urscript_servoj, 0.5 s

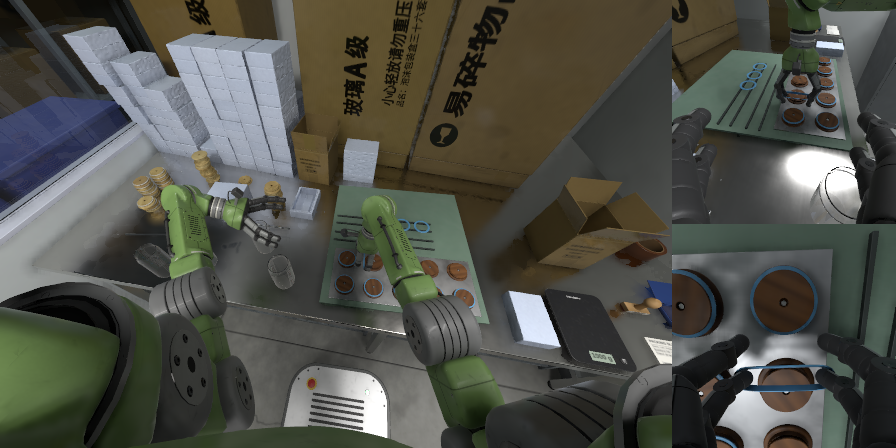R joints -19 -8 90 8 39 -107 53, 511 -31 812, 0 9 -100, 100 0 0, 60, tips 19 -38 147, 18 38 147, -18 38 147, -18 -38 146. L joints 35 -4 86 10 128 -151 55, 504 240 978, 15 -90 -40, -99 -17 -1, 126, tips 19 73 146, 18 -73 147, -18 -73 147, -18 73 147. Torso joints 670. Base. Camera 107 11 1510, 61 8 -79, 13 -99 0
servoj([-0.3247, -0.1406, 1.5681, 0.1385, 0.6757, -1.8653, 0.9185]) # right
rq_move(134) # right
set_thumb([0.019, -0.038, 0.147]) # right
set_index([0.018, 0.038, 0.147]) # right
set_middle([-0.018, 0.038, 0.147]) # right
set_ring([-0.018, -0.038, 0.146]) # right
servoj([0.6094, -0.0621, 1.4998, 0.1832, 2.2354, -2.6426, 0.9529]) # left
rq_move(0) # left
set_thumb([0.019, 0.073, 0.146]) # left
set_index([0.018, -0.073, 0.147]) # left
set_middle([-0.018, -0.073, 0.147]) # left
set_ring([-0.018, 0.073, 0.147]) # left
set_torso([0.670])
set_base([0.000, 0.000, 0.0000])

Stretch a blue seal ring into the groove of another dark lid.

servoj([-0.3104, -0.1491, 1.5235, 0.1570, 0.6530, -1.8117, 0.8669]) # right
rq_move(135) # right
set_middle([-0.018, 0.044, 0.147]) # right
set_ring([-0.018, -0.042, 0.146]) # right
set_thumb([0.019, 0.073, 0.147]) # left
set_base([0.000, 0.000, -0.0006])
